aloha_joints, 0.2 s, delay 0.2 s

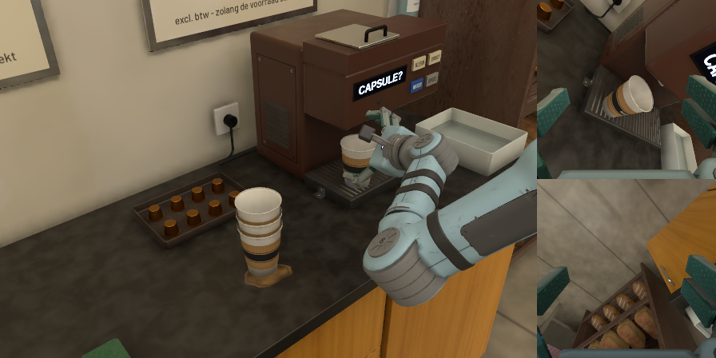R joints 70 0 45 0 -115 0, 553 -212 226, 0 0 -100, 0 100 0, 120. L joints -7 48 119 -8 -60 -68, 459 469 209, 81 46 -36, 56 -41 72, 120. Torso joints 489. Camera -452 526 691, 84 13 -52, 12 -99 -5
[-0.122, 0.837, 2.074, -0.133, -1.055, -1.187, 1.00, 1.215, -0.001, 0.793, -0.002, -2.008, -0.001, 1.00, 0.489]

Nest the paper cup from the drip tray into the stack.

[-0.058, 0.451, 1.768, -0.775, -0.665, -1.465, 1.00, 1.216, -0.001, 0.790, -0.002, -2.008, -0.001, 1.00, 0.489]
